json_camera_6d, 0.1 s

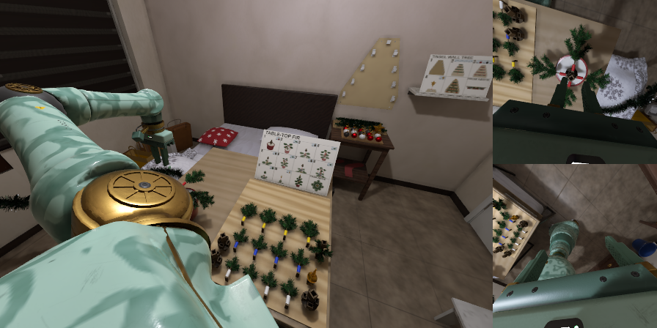R 384 228 6, 0 81 59, 52 50 -69, 110. L -317 -11 677, -4 86 51, -93 -22 30, 28. Base. Head 59 36. Camera 730, 0 -81 -59
{"right": {"position": [0.384, 0.228, 0.006], "rotation": [0.854, -0.303, 0.423, 0.521, 0.503, -0.690], "gripper": 0.110}, "left": {"position": [-0.317, -0.011, 0.677], "rotation": [-0.364, 0.462, -0.809, -0.931, -0.216, 0.295], "gripper": 0.028}, "base": [0.000, 0.000, 0.000], "head": [1.024, 0.631]}

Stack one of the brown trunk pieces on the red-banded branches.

{"right": {"position": [0.384, 0.227, 0.005], "rotation": [0.854, -0.304, 0.422, 0.521, 0.504, -0.689], "gripper": 0.110}, "left": {"position": [-0.316, -0.011, 0.676], "rotation": [-0.364, 0.463, -0.808, -0.931, -0.216, 0.295], "gripper": 0.042}, "base": [0.000, 0.000, 0.000], "head": [1.024, 0.631]}
